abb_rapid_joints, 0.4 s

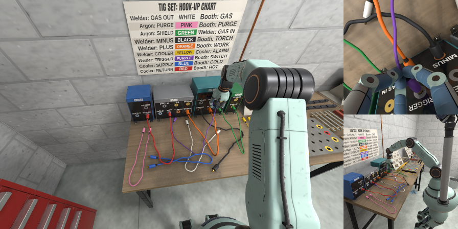R joints 16 39 72 4 56 -44, 604 -165 139, 12 -1 -99, 89 44 10, 0, tips 0 -5 147, 9 6 147, -6 3 148. Torso joints 283. Base. Head -8 46. Camera 52 199 685, 69 -10 -72, -14 -99 0
MoveAbsJ [15.7,38.6,71.6,3.9,55.8,-43.6], vmax, fine, tool0;
g_MoveTo 0.0;
Set_thumb [0.0,-4.6,146.9];
Set_index [9.5,6.2,147.0];
Set_middle [-5.8,2.6,148.5];
Set_torso [282.8];
Set_base [0.0,0.0,0.0];
Set_head [-7.9,46.0];

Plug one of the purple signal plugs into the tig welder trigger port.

MoveAbsJ [15.5,40.1,68.9,3.8,57.0,-43.3], vmax, fine, tool0;
g_MoveTo 38.8;
Set_thumb [0.0,22.5,127.4];
Set_index [-23.1,-13.3,118.6];
Set_middle [29.3,-17.2,115.6];
